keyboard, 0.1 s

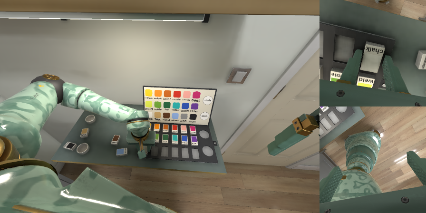R 274 219 77, 0 100 0, 91 0 -41, 110. L -74 537 248, 0 100 -1, -100 0 6, 36. Base. Head 24 46. Camera 565, 0 72 69, 100 0 0

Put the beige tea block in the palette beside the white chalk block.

L> a4 r9
